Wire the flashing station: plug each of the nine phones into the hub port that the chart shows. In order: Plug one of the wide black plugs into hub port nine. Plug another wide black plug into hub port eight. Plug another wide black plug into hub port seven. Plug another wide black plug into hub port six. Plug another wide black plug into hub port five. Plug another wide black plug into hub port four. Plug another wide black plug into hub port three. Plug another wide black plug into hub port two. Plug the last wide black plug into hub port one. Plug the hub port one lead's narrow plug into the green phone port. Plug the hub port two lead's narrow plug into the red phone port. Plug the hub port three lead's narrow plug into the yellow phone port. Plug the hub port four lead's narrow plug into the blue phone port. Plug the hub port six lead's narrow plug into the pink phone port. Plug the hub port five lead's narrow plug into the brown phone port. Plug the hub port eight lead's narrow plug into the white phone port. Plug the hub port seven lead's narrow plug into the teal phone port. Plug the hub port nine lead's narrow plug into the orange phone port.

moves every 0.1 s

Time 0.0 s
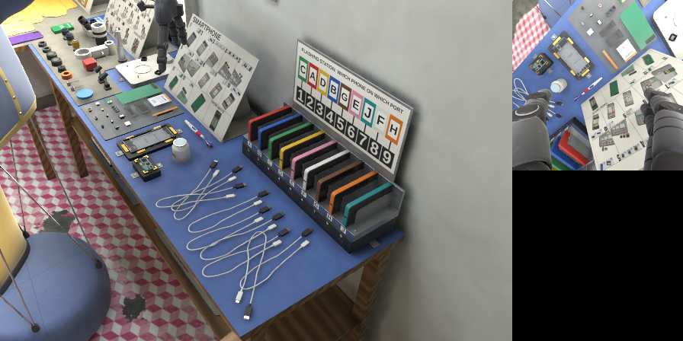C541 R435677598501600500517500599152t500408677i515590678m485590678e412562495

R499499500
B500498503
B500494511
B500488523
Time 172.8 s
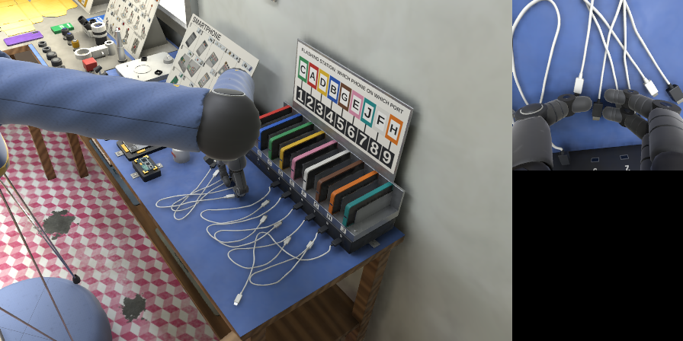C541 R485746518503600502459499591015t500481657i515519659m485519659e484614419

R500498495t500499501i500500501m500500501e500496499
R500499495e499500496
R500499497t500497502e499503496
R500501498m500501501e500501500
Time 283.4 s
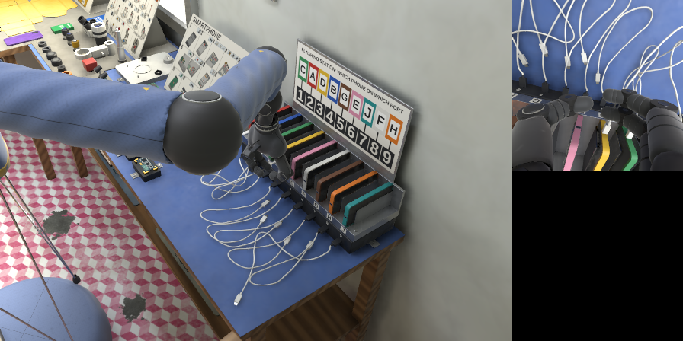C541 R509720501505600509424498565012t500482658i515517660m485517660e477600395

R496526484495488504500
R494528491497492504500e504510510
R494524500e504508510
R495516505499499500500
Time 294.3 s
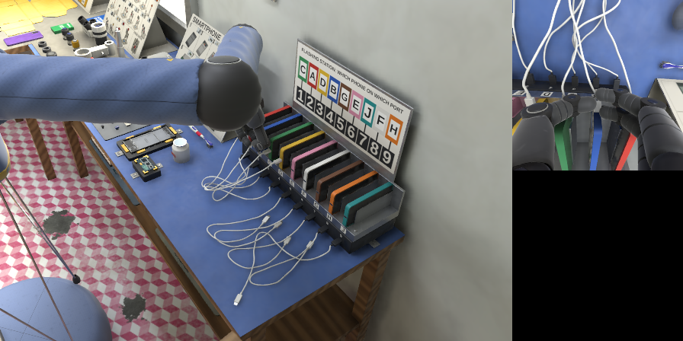C541 R499719538512598516441494580000t500487658i515506661m485514661e485601422

R503499503
R503499503
R503499503
hold
hold
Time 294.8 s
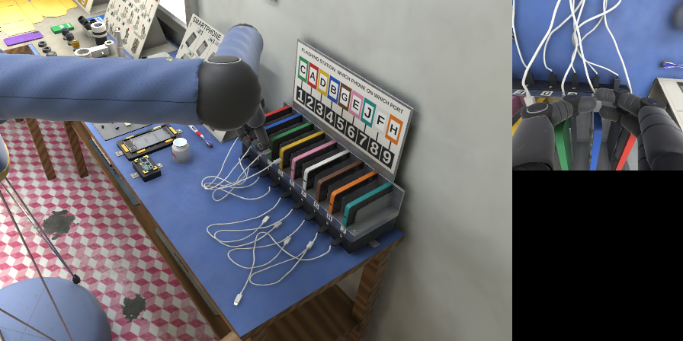C541 R499719538511598516441494580000t500487658i515506661m485514661e485601423

R500499501t500513492i500490493m500487493
R499499500t500506496i500498496m500494496
R498499500497500498500t500498499i500508498m500501498
R498499501494500496500t500495500i500511499m500503499
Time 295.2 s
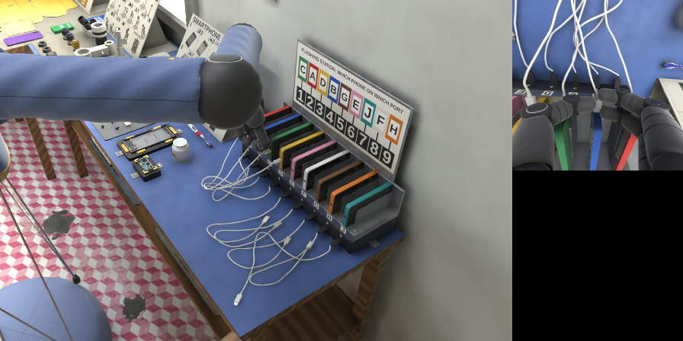C541 R499720538513598513440497580003t500486657i515510660m485514660e485601424

R498498502495500497500t500494501i500510500m500504500
Rt500495501
Rt500498500i500502500m500501500
hold
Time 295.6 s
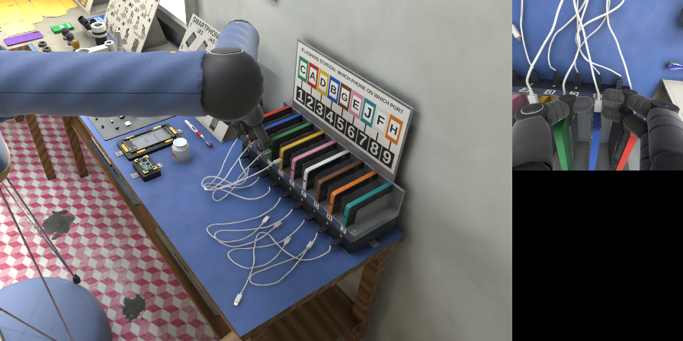C541 R499719538515598510441501581014t500481658i515518660m485517660e485600427

R497497499t500499500i500501500m500501500
R491488496i500501500e499493496
R484480488499499500500
R484486474498494502500
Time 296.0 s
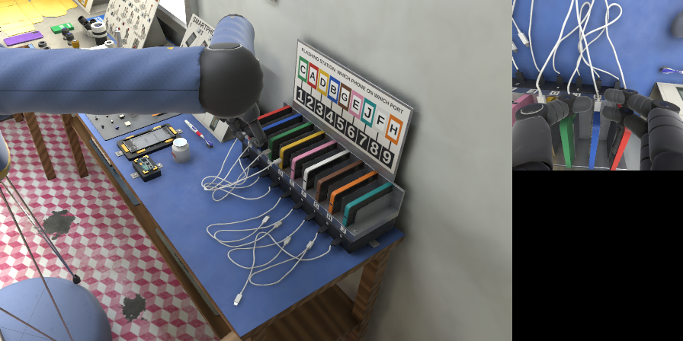C541 R495714534515598510439501580016t500480658i515519660m485518660e485596425

R491502460497490505500
R505509452497489506500
R516509451497490505500e491504462
R518505459497493503500
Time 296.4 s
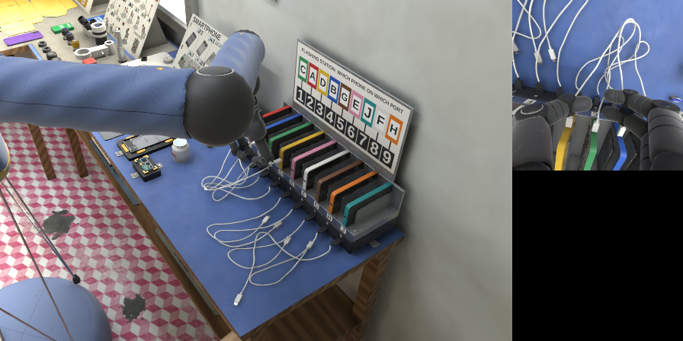C541 R499718515507600507428500570016t500480658i515519660m485518660e482598409

R516500469498495502500
R514499474498497501500
R514499475498497501500
R515501475
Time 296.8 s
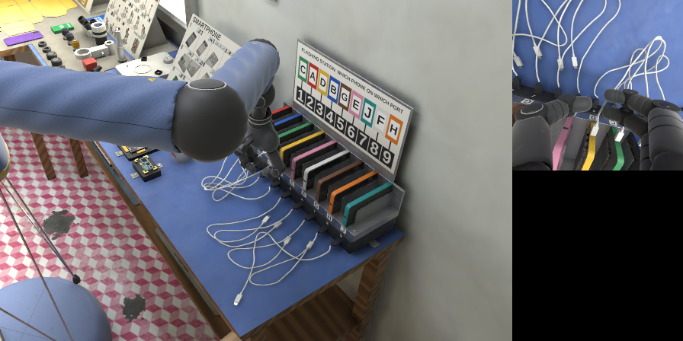C541 R506718504504600505425500566016t500480658i515519660m485518660e479599400

R515502474499497501500e495502487
R515503474498497501500e495499486
R515504476499497501500
R515520476500497502500
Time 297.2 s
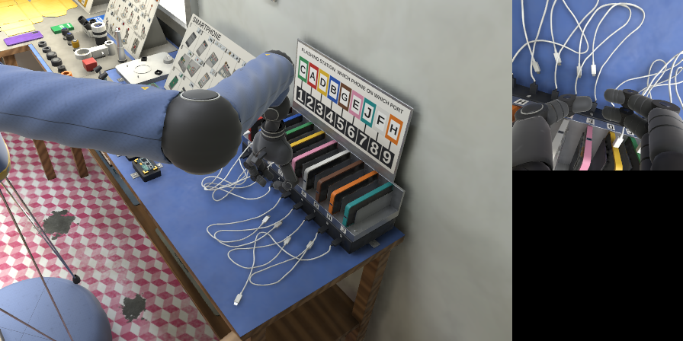C541 R512721493502600504422499562016t500480658i515519660m485518660e477599394

R516534478501497503500
R511538485501497503500
R506529493501498502500e502513503
R501515498e502505505
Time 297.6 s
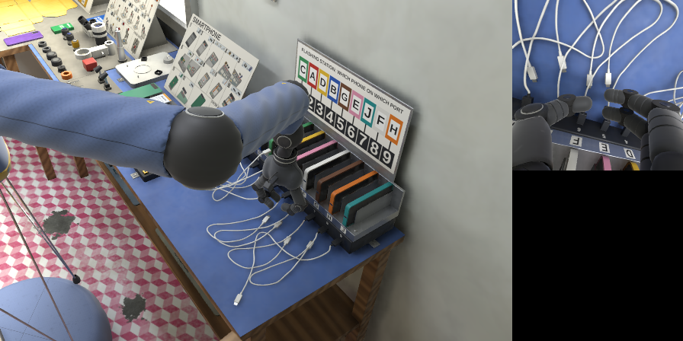C541 R517736487497600505420494560016t500480658i515519660m485518660e477605393

R499504500e501502502
hold
hold
R500507503501500501500
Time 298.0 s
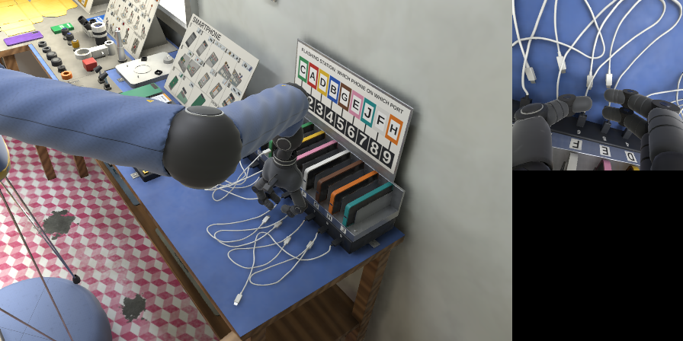C541 R517736487497600506420495560016t500480658i515519660m485518660e477605393

R501516505t500502499i500498499m500498499
R501518505501500502500t500501500i500499500m500499500
R501514503502501502500t500502499i500498499m500498499
R500510500t500504499i500497499m500497499
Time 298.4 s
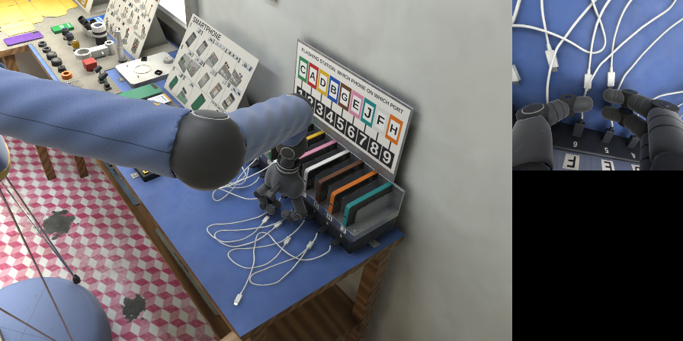C541 R518744489494600507421491560013t500482658i515517660m485517660e478609396

R500506498t500500501i500499500m500500501
R502502496m500501501
R504500495i500501501
R505500493499501499500t500498502
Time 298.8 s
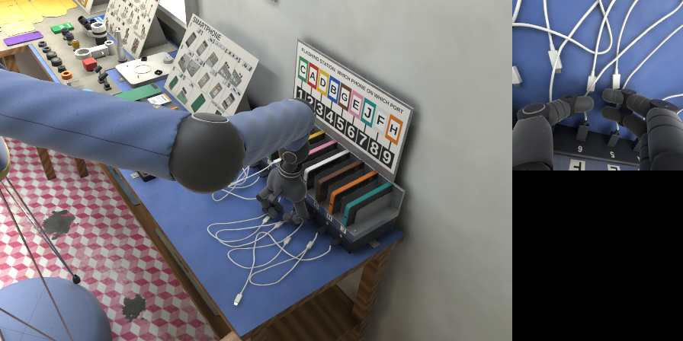C541 R520745487494600508421491560012t500482658i515517660m485517660e478610395

R503500492499501498500
R498499491499501498500t500498502
R494499491t500498501
R491499490499500499500
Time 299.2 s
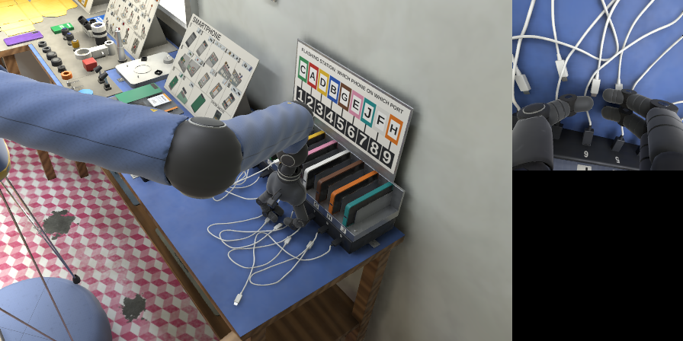C541 R519746484497600507421493561013t500482659i515517660m485517660e477610393

R490499490499498499500
R490499490499494499500e498498493
R491499490500490500500e498496494
R493499491500488500500
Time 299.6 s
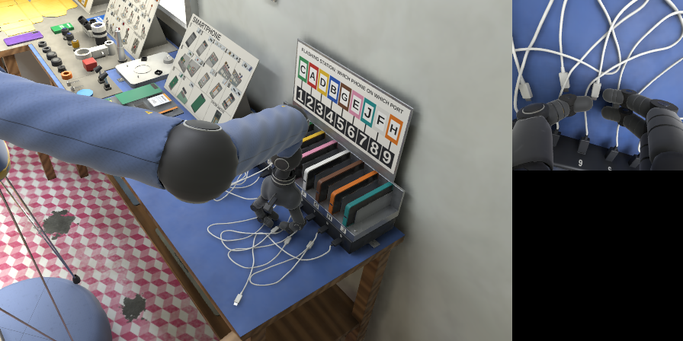C541 R516746479497600506415495552013t500481659i515517660m485517660e476609389

R494499493500489500500
R496500496500492500500t500499500
R497500498500496500500
hold
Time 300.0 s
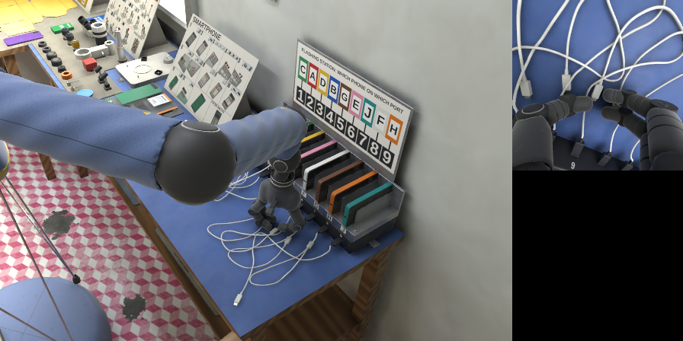C541 R515746478497600505410495544013t500481659i515517660m485517660e475608388

hold
hold
R500499499501505502500
R502498498501509504500
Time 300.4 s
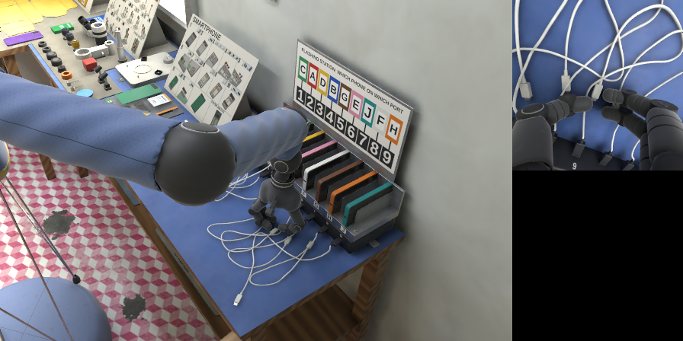C541 R515746478495600506412493547013t500481658i515517660m485517660e475609387

R503498497501512503500
R502498496501512501500
R498498495500509500500
R495498494
